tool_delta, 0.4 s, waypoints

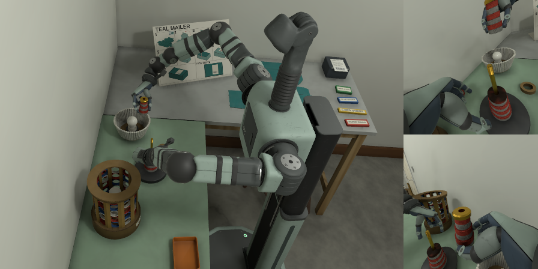R -113 1136 1256, 27 64 -71, -93 -1 -37, 20, tips 12 17 104, 12 62 105, 5 37 53, -8 36 47. L -84 1232 1077, 18 90 40, 92 0 -40, 43, tips 13 -1 105, 13 -77 106, 5 -37 62, -8 -34 55. Base. Camera 1368, 8 70 71, 99 -11 0

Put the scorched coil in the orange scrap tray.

R500500500500500500485t502513497i502486497m500500500r500500500 L525496529499501500494t500497500i500504499m500500500r499500500 B500500500
